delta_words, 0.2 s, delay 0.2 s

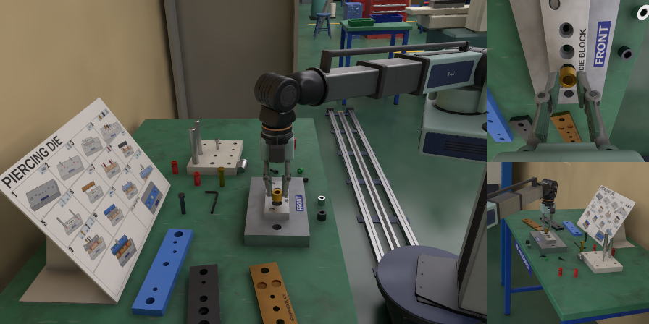R 58 464 752, 0 100 0, 100 0 -8, 23. Base. Camera 556, -2 46 89, 100 4 0

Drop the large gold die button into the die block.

R down 4 tipnear 1 tipleft 1 close 8
